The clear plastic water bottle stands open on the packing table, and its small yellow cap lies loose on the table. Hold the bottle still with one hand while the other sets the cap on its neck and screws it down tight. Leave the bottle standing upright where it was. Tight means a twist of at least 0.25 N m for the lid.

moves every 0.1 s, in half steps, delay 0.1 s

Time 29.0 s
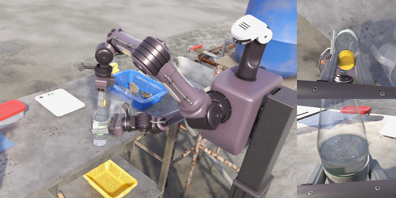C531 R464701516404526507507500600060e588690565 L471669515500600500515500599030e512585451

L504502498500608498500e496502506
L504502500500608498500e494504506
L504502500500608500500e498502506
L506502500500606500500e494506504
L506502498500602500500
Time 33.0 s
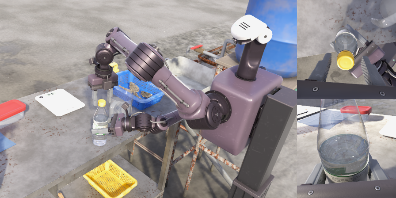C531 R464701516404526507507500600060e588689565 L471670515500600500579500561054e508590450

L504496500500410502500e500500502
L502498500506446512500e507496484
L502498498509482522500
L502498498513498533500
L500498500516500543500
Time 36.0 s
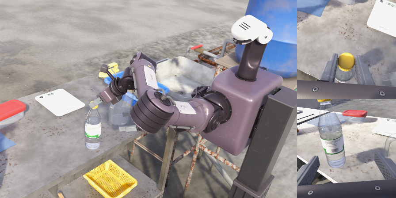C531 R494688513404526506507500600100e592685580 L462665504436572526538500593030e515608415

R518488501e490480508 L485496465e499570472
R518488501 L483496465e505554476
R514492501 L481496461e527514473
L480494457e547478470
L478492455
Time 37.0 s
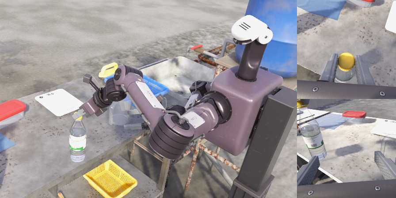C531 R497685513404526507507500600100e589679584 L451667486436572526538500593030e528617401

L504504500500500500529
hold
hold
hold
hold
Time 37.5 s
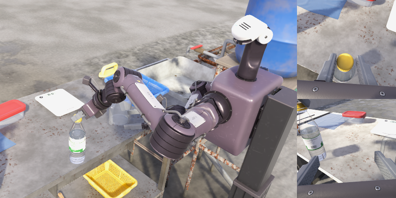C531 R497685513404526507507500600100e589679584 L451668485436572526538500593043e528616401

hold
hold
hold
hold
hold
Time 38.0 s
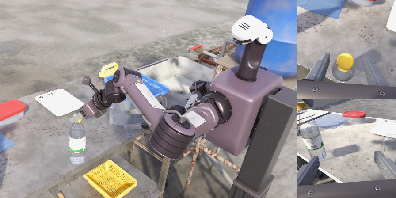C531 R497685513404526507507500600100e589679584 L451668485436572526538500593059e528616401

hold
hold
R504496500
hold
hold
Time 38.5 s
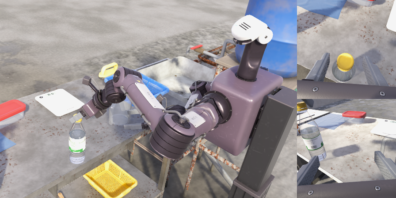C531 R497685513404526507507500600100e589679584 L451668485436572526538500593059e528616401

hold
R504498500 L510486498
L520470495
L530452489
L541440486
L547430484
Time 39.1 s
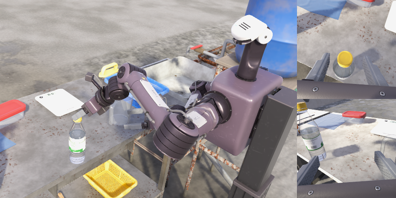C531 R497685513404526507507500600100e589679584 L455661484436572526538500593059e533614399

L551428482
L549430482e554470490
L547438484e556468492
L536452487e538482495
L524466493
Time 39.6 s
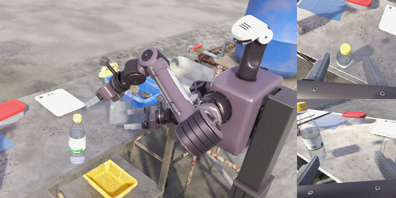C531 R497685513404526507507500600100e589679584 L467644479436572526538500593059e545609397

L512484496
L504494498
hold
hold
hold
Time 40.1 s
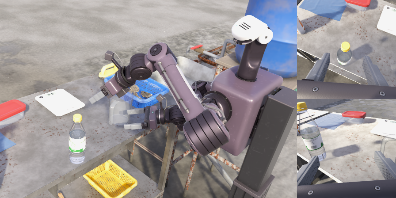C531 R497685513404526507507500600100e589679584 L469640478436572526538500593059e547608397

hold
hold
hold
hold
hold
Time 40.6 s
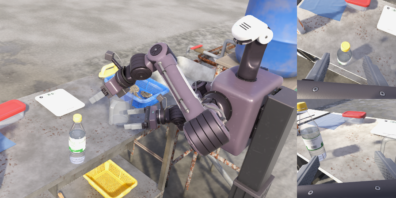C531 R497685513404526507507500600100e589679584 L469640478436572526538500593059e547608397

hold
hold
hold
hold
hold
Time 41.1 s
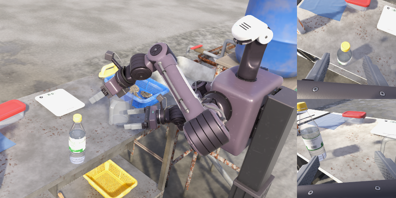C531 R497685513404526507507500600100e589679584 L469640478436572526538500593059e547608397

done
